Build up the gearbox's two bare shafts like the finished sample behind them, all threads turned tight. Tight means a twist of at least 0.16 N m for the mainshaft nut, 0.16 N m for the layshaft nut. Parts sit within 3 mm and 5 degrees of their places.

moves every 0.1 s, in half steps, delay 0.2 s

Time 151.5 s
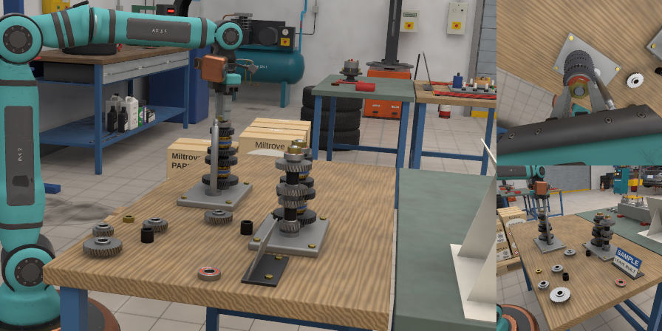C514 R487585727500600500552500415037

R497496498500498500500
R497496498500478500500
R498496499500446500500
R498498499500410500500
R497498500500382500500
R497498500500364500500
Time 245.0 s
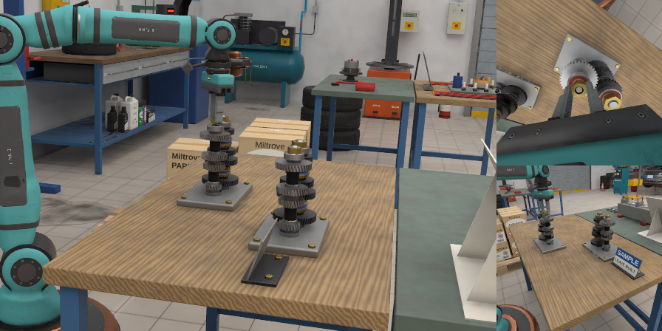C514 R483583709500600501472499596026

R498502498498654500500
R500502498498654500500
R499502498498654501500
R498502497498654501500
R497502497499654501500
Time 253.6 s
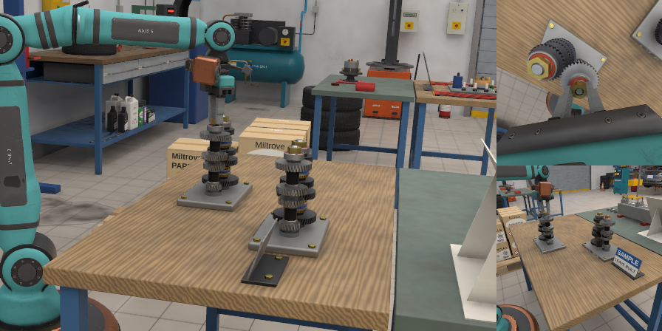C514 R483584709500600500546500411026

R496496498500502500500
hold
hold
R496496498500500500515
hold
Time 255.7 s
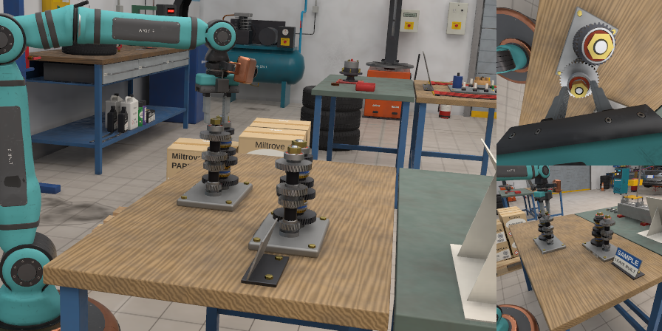C514 R483584709499600499581501558041

R497498500501346502500
R497498499501346502500
R498498498500346500500
R498496498502346500500
R498496500502346500500
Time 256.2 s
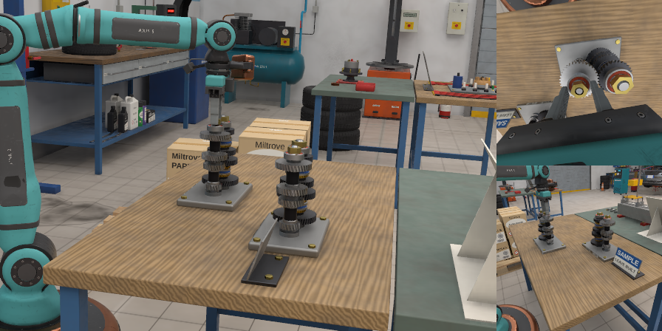C514 R483584709500600500490500599041

R498498499502346501500
R498498499500346500500
R499498499500346500500
R497498499500346500500
R498498501500346500500
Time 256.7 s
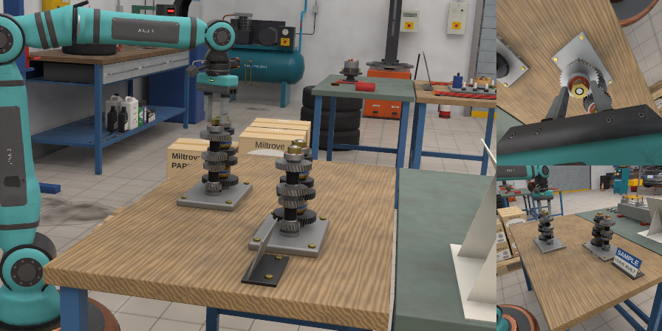C514 R483584709500600500409500541041

R498498500500348502500
R498498500500362502500
R498498499499384502500
R498498499500412500500
R498496499500436500473
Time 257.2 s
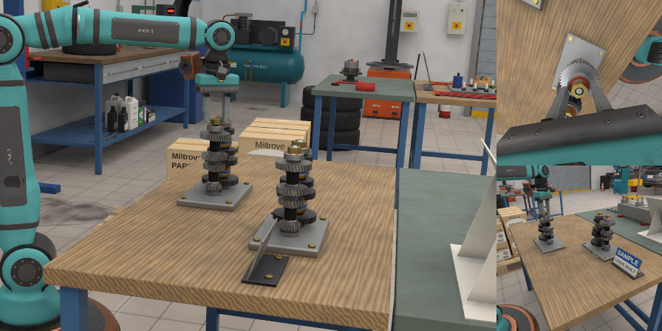C514 R483584709500600500417500445041

R497498500500462500500
R497498500500480500500
R497498500
R497498500500502500500
R497498499500528500500
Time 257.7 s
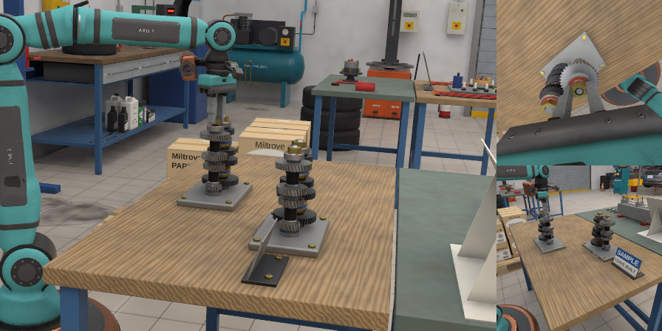C514 R483584709500600500441500419027

R497498499499560498500
R497498500499596498500
R497498500500622500500
R497498500500638500500
R498498499498646499500
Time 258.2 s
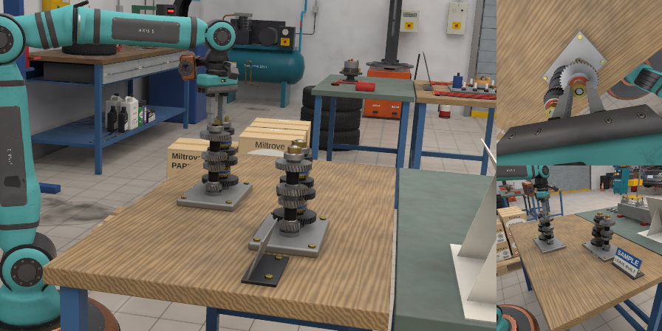C514 R483584709500600500423500436026

R498498499498650499500
R498498500498650500500
R498498500500650500500
R498498501500650500500
R500498500499650498500
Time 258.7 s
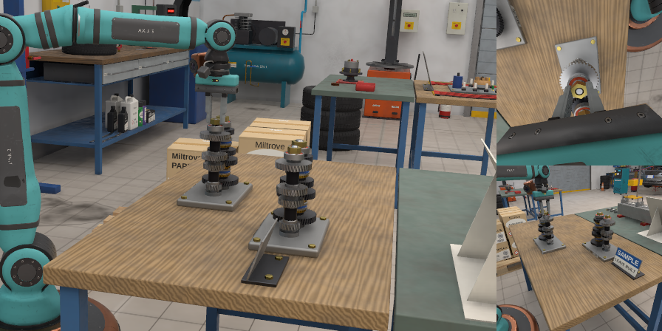C514 R483584709500600500407500536026

R500498500499650498500
R500498500498650499500
R500498500498650499500
R500498500498650499500
R500498498498650500500
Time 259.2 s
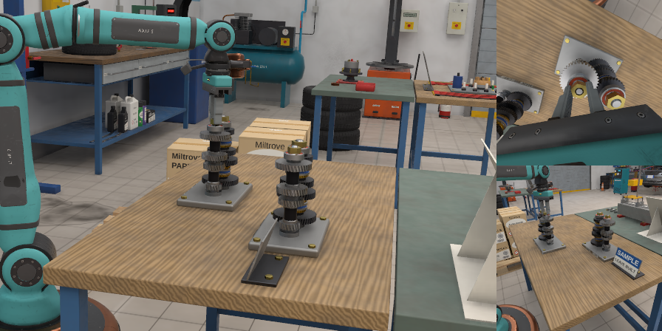C514 R483584709500600500482500598026

R500498498498650500500
R499498498500652500500
R499498498499652498500
R500498497499650499500
R499498497498650499500
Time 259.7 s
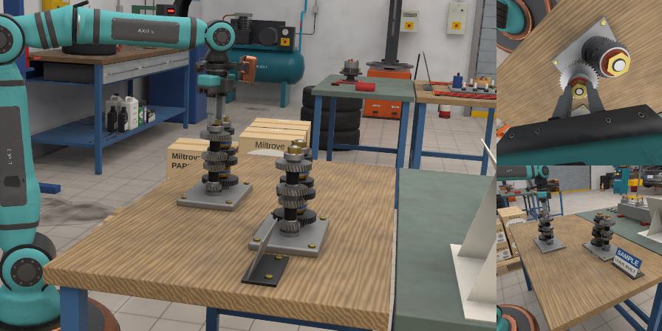C514 R483584709500600500575500567026

R499498497498650499500
R498498498498650500500
R498498496500650500500
R497498496500650500500
R498498496498636501500
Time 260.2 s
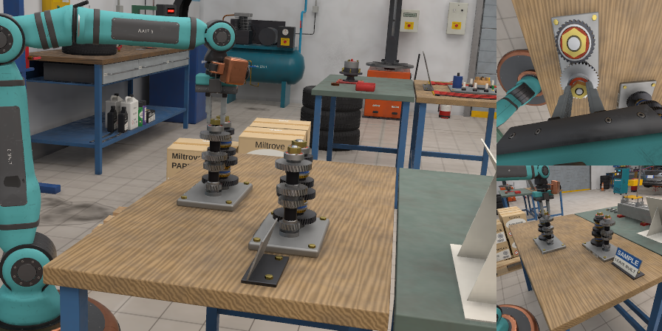C514 R483584709500600500596500471026

R498498497498616501500
R497498497499580501500
R497498498500546500500
hold
hold
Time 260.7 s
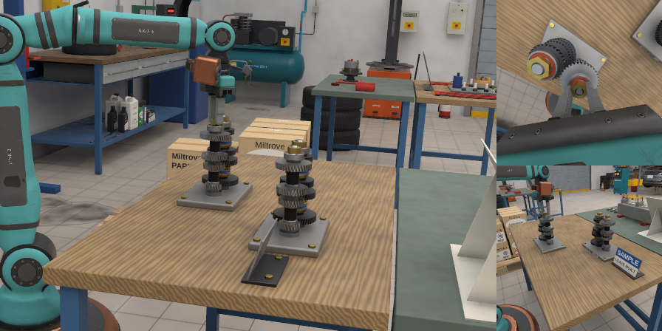C514 R483584709500600500549500413026

hold
hold
R496498498499500502515
hold
hold
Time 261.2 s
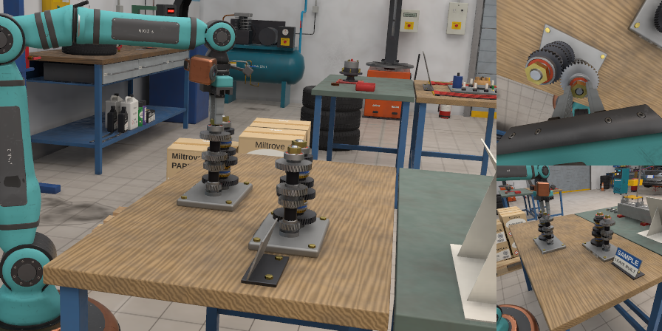C514 R483584709500600500541500409027

R498498499500498500500
R498496499500496500500
R498496499500474500500
R498498499500444500500
R498498499500406500500
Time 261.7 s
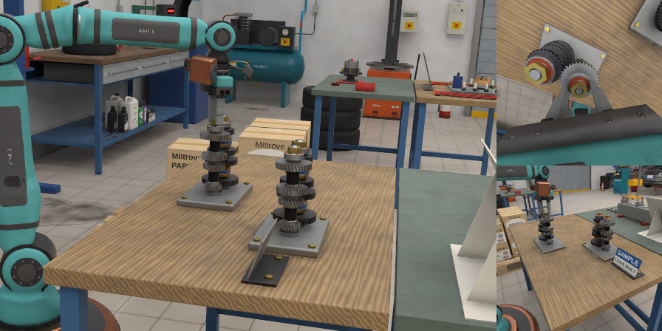C514 R483584709500600500542500409041

R498498499500378500500
R498498499501358498500
R497498500502350499500
R497498499502346499500
R496498499500346500500
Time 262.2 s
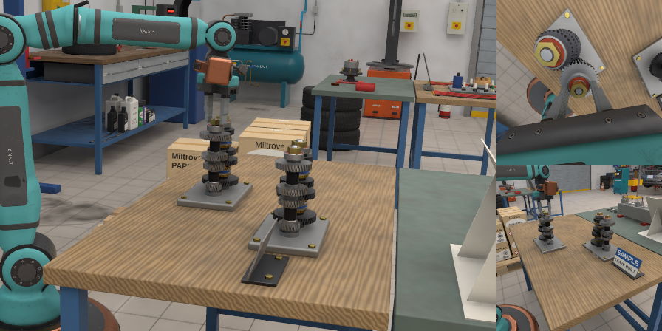C514 R483584709500600500591500458041

R498498498500346500500
R498498500500346500500
R498498499500346500500
R498498499501346498500
R497496500501346498500
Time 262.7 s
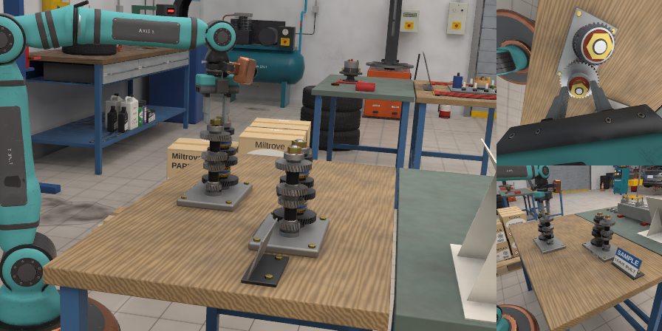C514 R483584709499600499582501557041

R497496500503346500500
R497496499501346502500
R498498498500346502500
R498498498500346500500
R498498500502346500500
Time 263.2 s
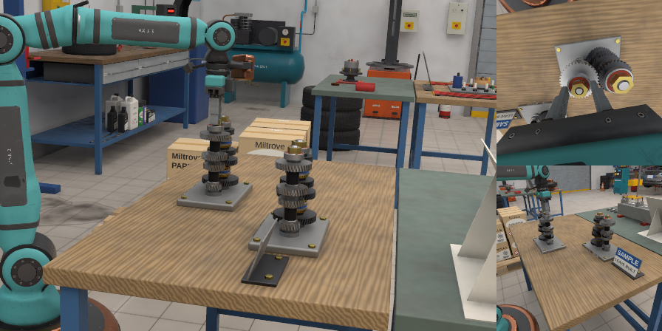C514 R483584709500600500492500600041

R498498499502346501500
R498498499502346501500
R499498499500346500500
R497498499500346500500
R497498499500346500500
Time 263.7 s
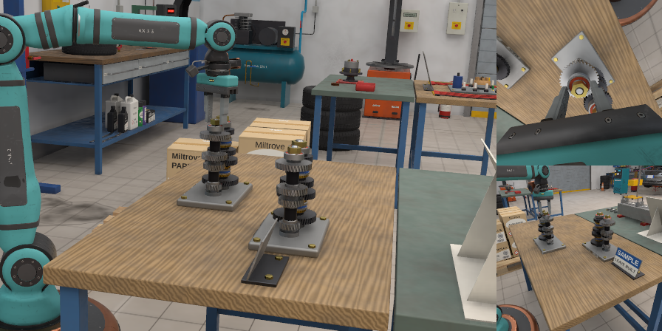C514 R483584709500600500414500552041

R498498500500348502500
R498498500500362502500
R498498499500382500500
R498498499500410500500
R497498500500434500473
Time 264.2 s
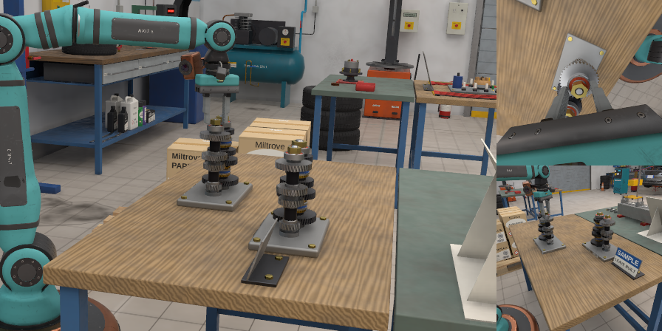C514 R483584709500600500416500446041

R497498500500458500500
hold
hold
R497498500500500500500
R497498499500524500500
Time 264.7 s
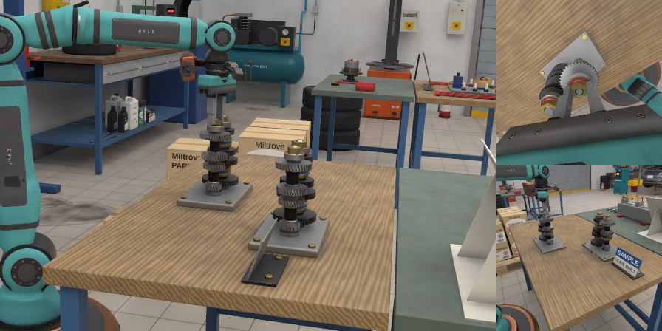C514 R483584709500600500441500419027

R497498499500556500500
R497498500500594500500
R497498500500622500500
R499498499500638500500
R498498499500646500500
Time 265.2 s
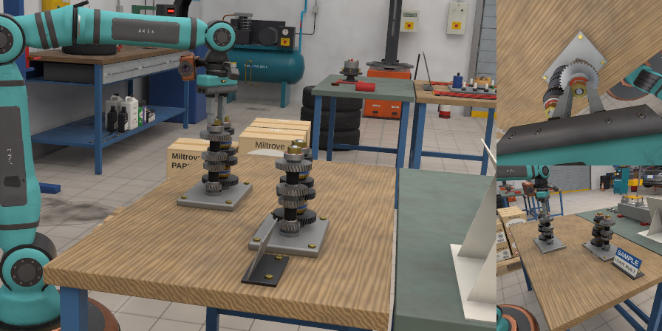C514 R483584709500600500419500441026

R498498499500648500500
R498498500500650500500
R498498500500650500500
R498498499500650500500
R497498499500650500500
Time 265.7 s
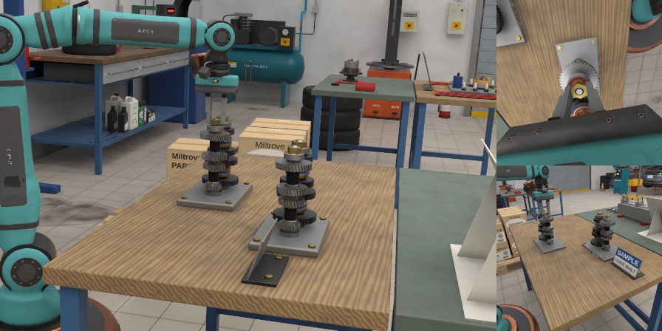C514 R483584709500600500403500525026

R499498498500650500500
R498498499500650500500
R498498499500650500500
R498498499500650500500
R498496498500650500500
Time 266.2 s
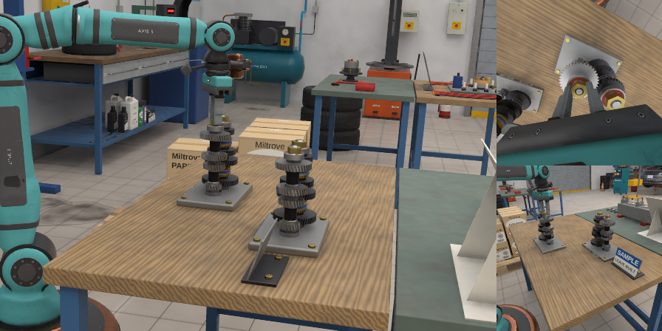C514 R483585709500600500470500595026

R500496498500650500500
R499496498500650500500
R499496498500652500500
R499496498500652500500
R498496499500650500500
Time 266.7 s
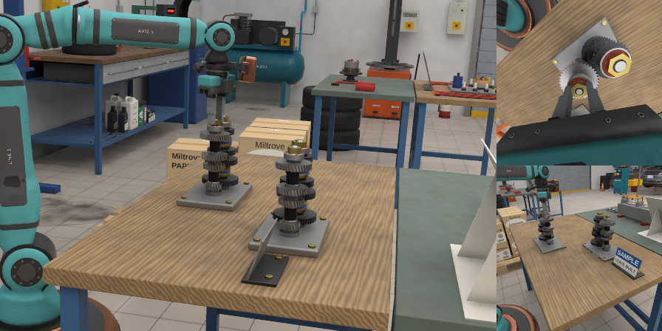C514 R483585709500600500573500568026

R499496497500650500500
R499496498500650500500
R498496498500650500500
R498496498500650500500
R497496497500638500500
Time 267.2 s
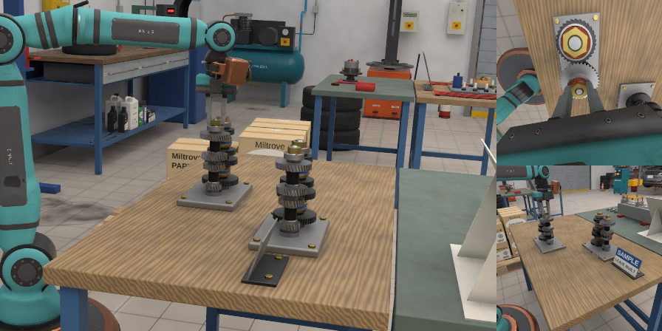C514 R483585709500600500596500473026

R498496497500618500500
R497496497500584500500
hold
R497496498498522499500
hold
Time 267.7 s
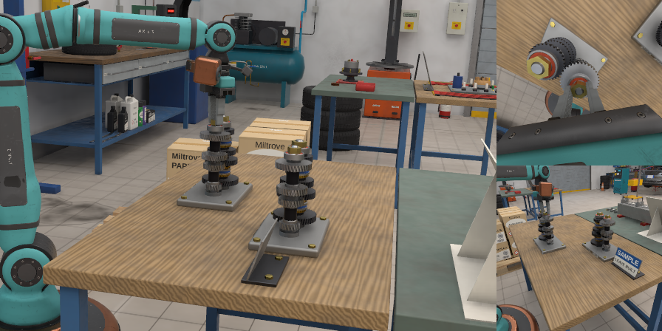C514 R483585709500600500547500412026

hold
hold
R496496498500500500515
hold
hold
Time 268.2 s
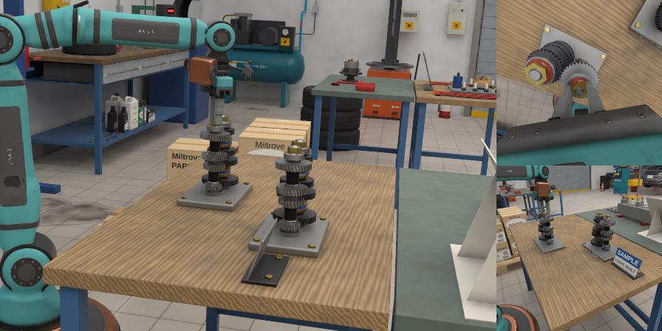C514 R483585709500600500541500409026

hold
R498498499498498499500
R498498499500476500500
R498498499500446500500
R498498499500410500500
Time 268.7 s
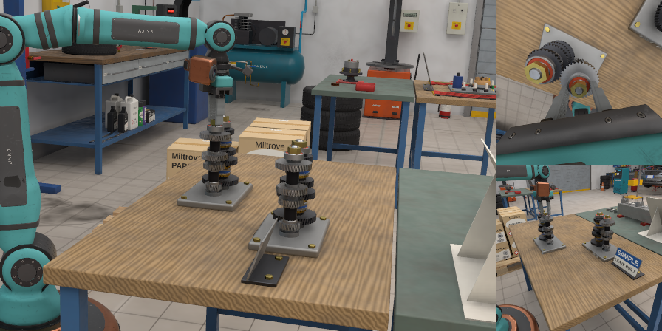C514 R483584709500600500543500410041

R498498499500382500500
R498498499500364500500
R499498499500356500500
R497498499500354500500
R497498499500352500500
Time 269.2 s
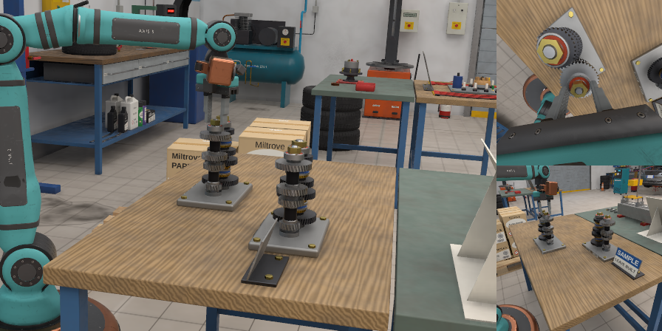C514 R483585709499600500593500464041

R498498500500352500500
R498498500502350500500
R498498499502350499500
R498498499503350499500
R497498498501352498500
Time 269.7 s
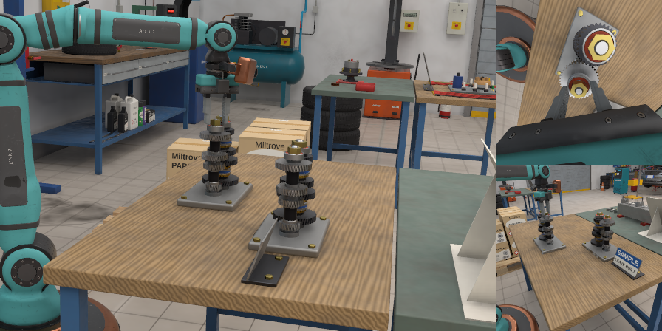C514 R483585709499600500586501551041

R497498500500352500500
R497498499500352500500
R498496501500352500500
R498496498502352500500
R498496500502352500500
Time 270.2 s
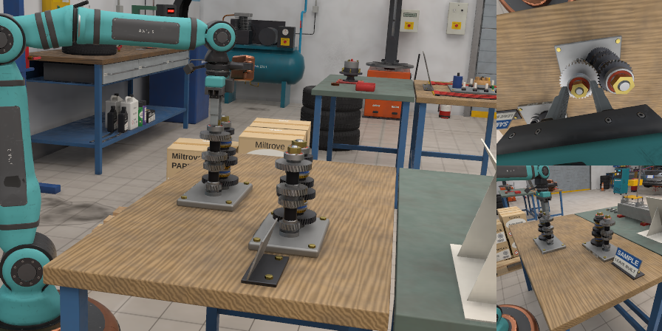C514 R483585709500600499492501600041

R498498499502350501500
R498498499500354500500
R498498499500370500500
R497498500500392500500
R497498499500418500500
